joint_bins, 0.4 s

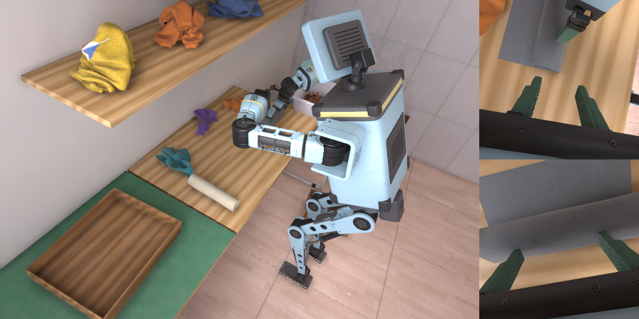R joints 108 48 -101 109 -113 70 -117, 509 -226 56, 21 1 -98, 7 -100 0, 109. L joints 107 17 -91 94 85 -60 -11, 490 -67 121, 3 -46 -89, -100 -7 0, 50. Torso joints 397. Base. Camera -97 1198 1149, 35 -63 -69, -82 -57 10

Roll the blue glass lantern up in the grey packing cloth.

129 119 132 108 136 127 115 253 128 128 128 128 128 128 128 116 128 128 128 128
